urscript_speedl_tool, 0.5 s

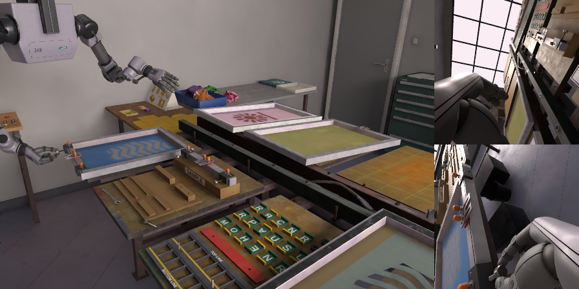R -811 656 1571, 84 -1 54, 42 66 -62, 2, tips 13 34 124, 22 59 125, 5 44 68, -11 40 61, -27 38 55. L -253 386 1773, 65 74 18, -52 26 81, 96, tips 15 12 123, 26 -105 124, 5 -106 125, -16 -106 122, -40 -102 103. Base. Camera 668, 0 36 93, 100 0 0

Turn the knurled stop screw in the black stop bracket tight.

speedl(in_tool([-0.001, -0.004, 0.000, 0.00, 0.01, 1.30]), a=5) # right
rq_move(254) # right
set_thumb([-0.001, 0.000, 0.000]) # right
set_index([0.000, -0.001, 0.000]) # right
set_middle([0.000, 0.000, -0.008]) # right
set_ring([0.000, 0.002, -0.006]) # right
set_little([0.000, 0.002, -0.006]) # right
speedl(in_tool([0.000, 0.000, 0.000, 0.00, 0.00, 0.00]), a=5) # left
rq_move(0) # left
set_thumb([0.000, 0.000, 0.000]) # left
set_index([0.000, 0.000, 0.000]) # left
set_middle([0.000, 0.000, 0.000]) # left
set_ring([0.000, 0.000, 0.000]) # left
set_little([0.000, 0.000, 0.000]) # left
set_base([0.000, 0.000, 0.000])
